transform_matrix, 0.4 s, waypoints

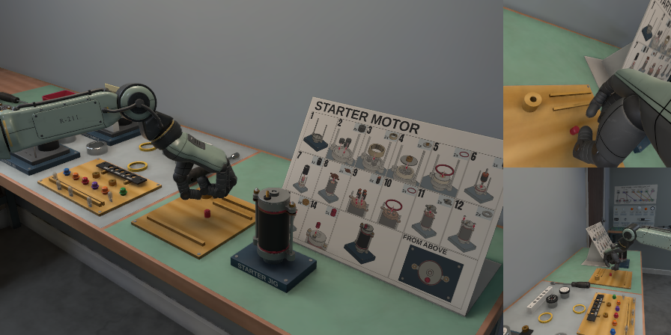R 559 265 50, 1 0 -100, 98 20 1, 8, tips 23 36 128, 24 74 130, 8 52 88, -13 48 79. Base. Camera 764 -689 580, -10 90 -42, 99 11 -1
matrix: -0.199 0.980 0.014 0.559 0.980 0.199 0.005 0.265 0.002 0.014 -1.000 0.050; gripper: 0.008; thumb: 0.023 0.036 0.128; index: 0.024 0.074 0.130; middle: 0.008 0.052 0.088; ring: -0.013 0.048 0.079
base: 0.000 0.000 0.000

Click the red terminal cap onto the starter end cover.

matrix: -0.199 0.980 0.015 0.560 0.980 0.199 -0.003 0.265 -0.006 0.014 -1.000 0.016; gripper: 0.009; thumb: 0.022 0.036 0.129; index: 0.024 0.076 0.130; middle: 0.008 0.053 0.089
base: 0.000 0.000 -0.001
